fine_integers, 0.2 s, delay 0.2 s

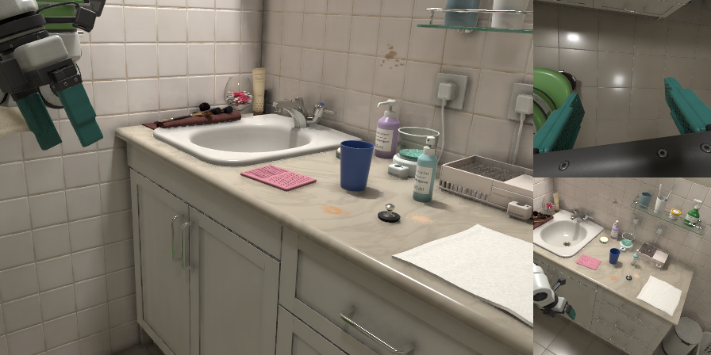R 235 -453 1036, 30 -16 -94, 23 -94 24, 94. Camera 42 -1123 1204, 59 74 -31, 79 -61 4
23488,-45325,103603,28798,3925,4106,9400

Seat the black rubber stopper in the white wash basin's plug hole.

24806,-45626,103189,28798,3925,4106,9400
